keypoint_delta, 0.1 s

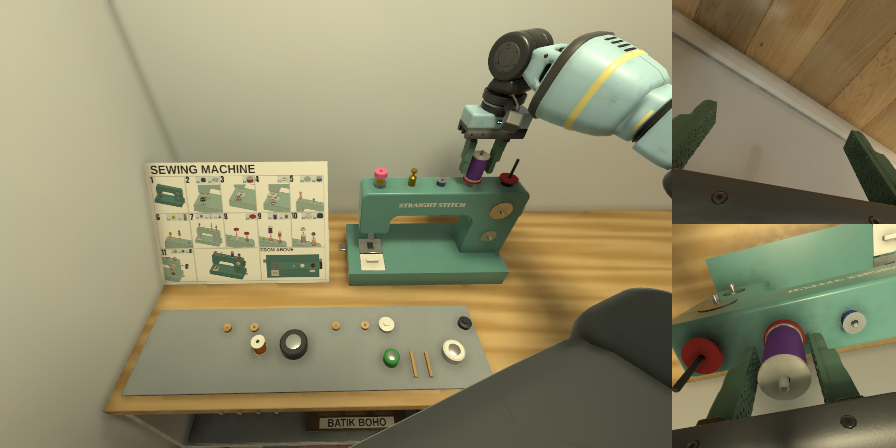R 296 331 531, -1 100 0, -100 -1 -2, 43. L -318 1018 -243, -12 99 -2, 37 3 -93, 110. Base. Head -22 43. Camera 1390, 0 68 73, 100 0 0

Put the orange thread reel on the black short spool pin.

R499470500500500500500500500 L500500500 B500500500
